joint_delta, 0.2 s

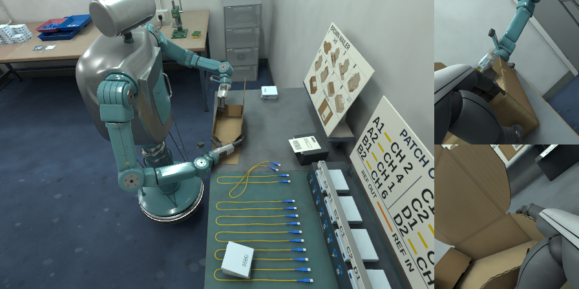R joints 2 30 -22 97 121 -28 -12, 427 -96 833, 2 99 -11, 100 -3 -5, 96, tips -1 -25 115, 32 137 102, 7 126 121. L joints 35 40 -42 98 99 -66 -69, 404 109 833, -3 -34 -94, 9 94 -34, 25, tips 16 -32 123, 21 -72 125, 4 -73 125. Torso joints 292. Base. Camera 456 -878 1621, -7 68 -73, 100 2 -7

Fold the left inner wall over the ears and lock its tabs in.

R493463527468527459452499t498502501i500500500m500499500 L485495519476540495456489t500494499i500508499m500504499 B500500500
